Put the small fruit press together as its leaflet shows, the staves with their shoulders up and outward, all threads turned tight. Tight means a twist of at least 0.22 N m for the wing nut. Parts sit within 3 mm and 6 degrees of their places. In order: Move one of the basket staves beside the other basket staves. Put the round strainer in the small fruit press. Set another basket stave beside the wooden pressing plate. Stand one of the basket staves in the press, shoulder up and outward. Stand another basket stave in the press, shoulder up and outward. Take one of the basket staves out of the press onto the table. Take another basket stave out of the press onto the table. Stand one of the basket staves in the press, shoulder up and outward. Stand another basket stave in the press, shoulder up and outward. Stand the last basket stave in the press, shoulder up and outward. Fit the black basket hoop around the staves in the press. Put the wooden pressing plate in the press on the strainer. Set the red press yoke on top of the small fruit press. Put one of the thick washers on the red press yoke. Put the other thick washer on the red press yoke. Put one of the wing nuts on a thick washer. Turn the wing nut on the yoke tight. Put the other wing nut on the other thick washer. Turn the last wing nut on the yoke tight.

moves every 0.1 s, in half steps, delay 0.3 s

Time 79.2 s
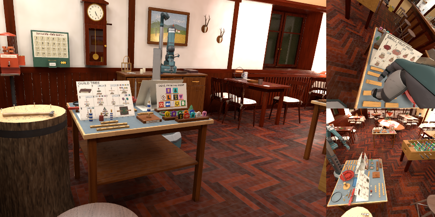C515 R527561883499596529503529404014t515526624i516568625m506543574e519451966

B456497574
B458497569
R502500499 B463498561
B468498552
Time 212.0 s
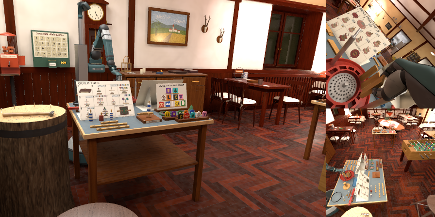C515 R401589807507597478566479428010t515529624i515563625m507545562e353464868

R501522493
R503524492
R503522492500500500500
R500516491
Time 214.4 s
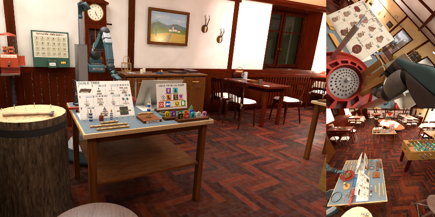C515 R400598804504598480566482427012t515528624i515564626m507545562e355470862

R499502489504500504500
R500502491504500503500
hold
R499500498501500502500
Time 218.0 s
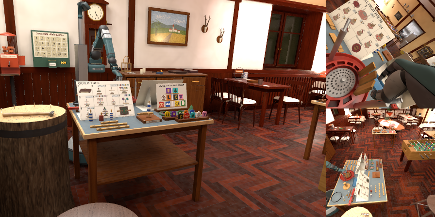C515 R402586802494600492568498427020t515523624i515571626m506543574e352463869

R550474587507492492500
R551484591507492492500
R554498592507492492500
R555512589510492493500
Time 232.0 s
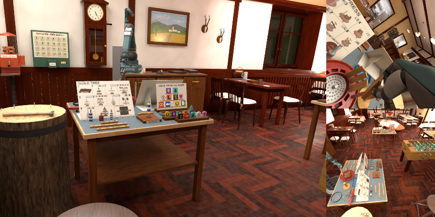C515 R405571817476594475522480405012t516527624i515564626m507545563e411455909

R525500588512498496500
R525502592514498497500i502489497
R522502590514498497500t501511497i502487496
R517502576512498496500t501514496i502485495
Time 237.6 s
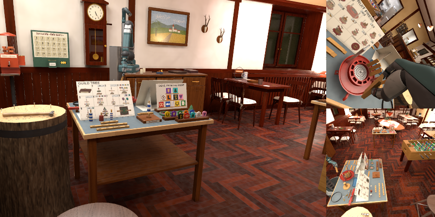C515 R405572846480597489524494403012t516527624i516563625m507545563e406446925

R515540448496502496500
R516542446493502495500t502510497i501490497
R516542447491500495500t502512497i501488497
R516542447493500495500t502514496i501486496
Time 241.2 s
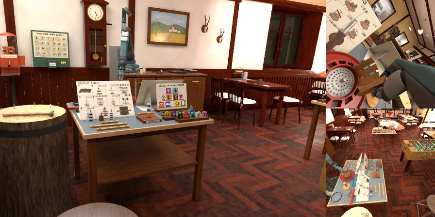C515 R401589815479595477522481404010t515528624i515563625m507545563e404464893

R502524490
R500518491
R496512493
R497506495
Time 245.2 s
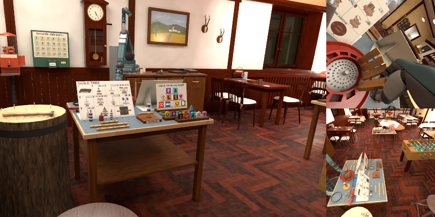C515 R396599809478597492521497402017t515522624i516564624m506543572e402472885

Ri500521500
R496496488i500521500m500500501
R496488491i500522501
R494474492i500522501
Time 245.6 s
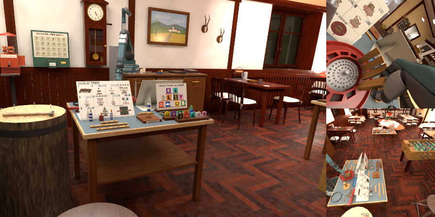C515 R396599810478597492521497402017t515523624i515566624m506544574e402472885

R495458494
R495452494
R495456498503500501500i501508500
R492468502i500489500
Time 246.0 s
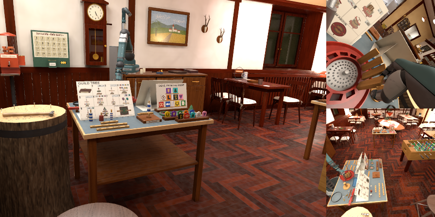C515 R396596810478597493521498402022t515523624i515577626m506543574e402469888

R495484503i500483500
Ri500484500
hold
R500500500
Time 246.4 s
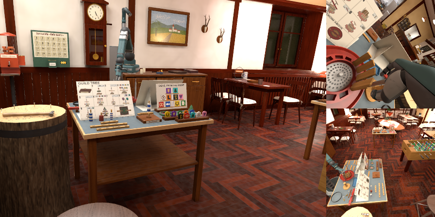C515 R395587809477597494521499402025t515523624i515583626m506543574e402465892

hold
hold
hold
R522486509508484507500
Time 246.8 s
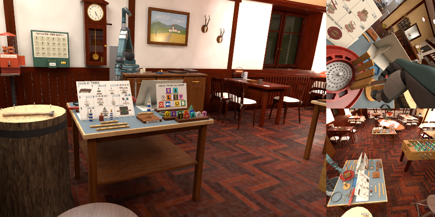C515 R395587809477597494521499402019t515523624i516571626m506543574e402465892

R545472518517468516500
R560460526521456521500
R567454532525448523500
R567454536527444523500
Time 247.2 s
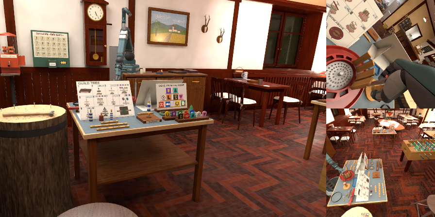C515 R398585811474596496529504404019t515523624i516571626m506543574e404463894

R566454539527444523500
R567454541526444521500
R565456541525442519500
R562466541525442519500
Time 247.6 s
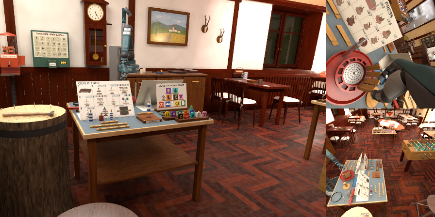C515 R410576818458591499560527424019t515523624i516571626m506543574e410457902

R562478539524442517500
R562494536526440516500
R563508533525440514500
R564524531522440514500
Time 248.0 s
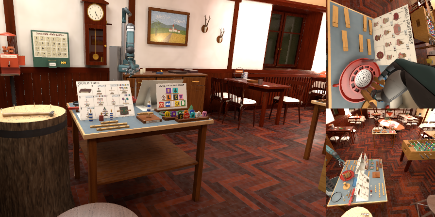C515 R423567827447584493579547461019t515523624i516571626m506543574e415454907

R564538531523440511500
R563546529523440511500
R563550529522440509500
R561548533522440509500
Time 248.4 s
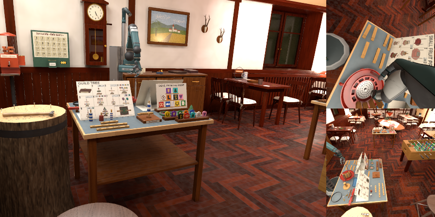C515 R436570834443580482581559508019t515523624i516571626m506543574e422458904

R557548534524440508500
R555550535525440506500
R554550533525440506500
R552548537527440505500
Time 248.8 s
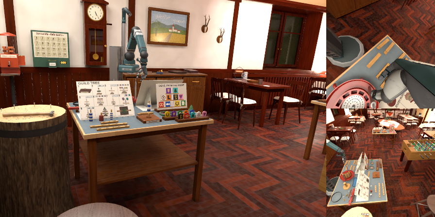C515 R449580841449580470562559552019t515523624i516571626m506543574e432465898

R551550540526440503500
R548550539528442502500
R548550539530442501500
R546550540531442500500
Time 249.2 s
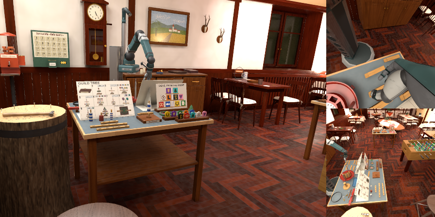C515 R462591849460585465528547583019t515523624i516571626m506543574e444474895

R545550542531444500500
R544550545533446499500
R544552545535446498500
R539546539533452499500
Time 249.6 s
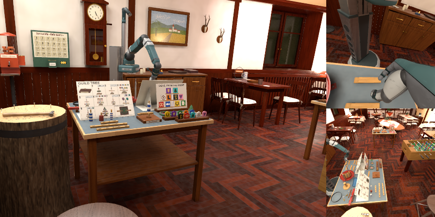C515 R473602858473592471488527596019t515523624i516571626m506543574e455486893

R530538534529462499500
R517522521515478499500
hold
hold
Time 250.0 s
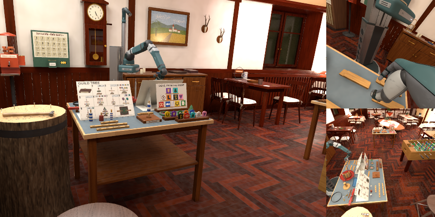C515 R482613868481597486453504588019t515523624i516571626m506543574e465499895

hold
R499500498500500500500
hold
B500500503
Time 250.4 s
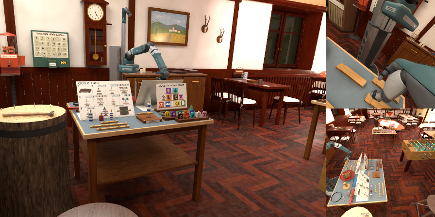C515 R483615870482598489447500585019t515523624i516571626m506543574e466500895

B500500512
B500500526
R501500502 B500500540
R502500504 B500500552
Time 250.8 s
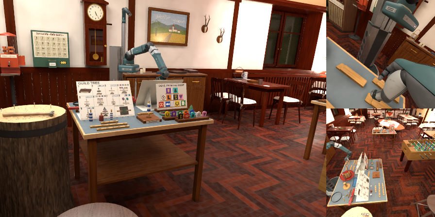C515 R484615870482598489447500585019t515523624i516571626m506543574e467500896

B500500561
B500500568
B500500574
R501500502 B500500575
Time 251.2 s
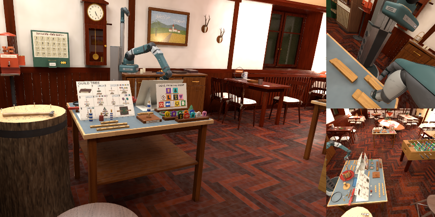C515 R493615883484598487436500577019t515523624i516571626m506543574e474500907

B500500575
B500500571
B500500565
B500500556
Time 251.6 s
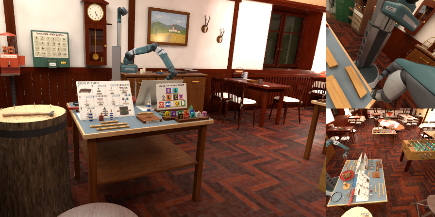C515 R506615907487598483421500561019t515523624i516571626m506543574e482500927

B500500546
B500500533
R500500496 B500500520
B502500507
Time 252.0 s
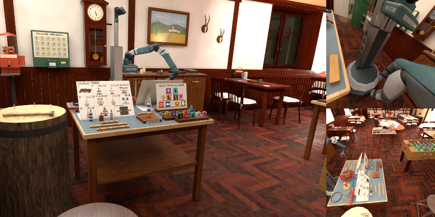C515 R512615929490598481411500546019t515523624i516571626m506543574e484500943

B510500501
B521500498
R503500501 B524500499
B516500499
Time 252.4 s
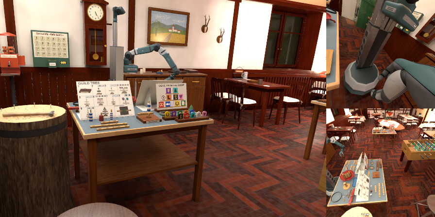C515 R513615935491598481409500541019t515523624i516571626m506543574e486500947

B505500495
B500500485
B499500472
B500500458
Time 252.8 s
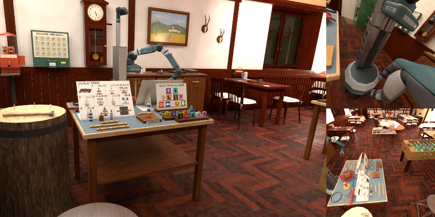C515 R521615939491598481409500541019t515523624i516571626m506543574e492500949

R501502497 B500500447
R498500496 B500500438
B500500431
R499500498 B500500426
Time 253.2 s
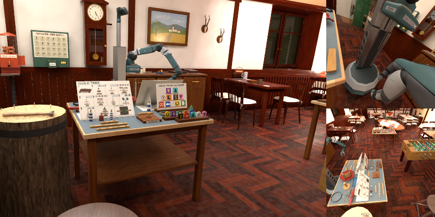C515 R518615927489598482413500550019t515523624i516571626m506543574e491500938

R499500498500500500500 B500500424
B500500424
B500500427
B500500432
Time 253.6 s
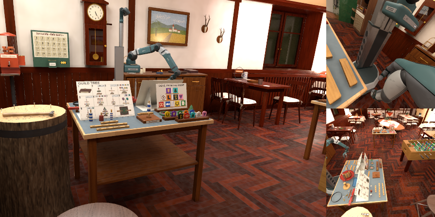C515 R509615902486598485426500567019t515523624i516571626m506543574e485500919

B500500440
B500500450
R501500502 B500500463
B500500475
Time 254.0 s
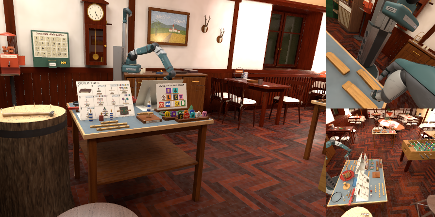C515 R496615880483598488442500581019t515523624i516571626m506543574e476500902

B500500488
R504500503
hold
hold
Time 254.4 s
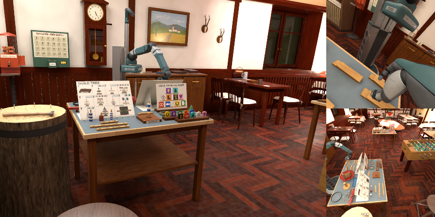C515 R488615871482598490450500587019t515523624i516571626m506543574e471500896

hold
R503522505500498500500
R506542508
R506542508500498500500
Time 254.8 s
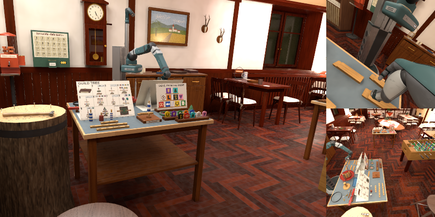C515 R488615871482598490450500587019t515523624i516571626m506543574e472500896

R505532506
R502520504499498498500
R501512502
hold
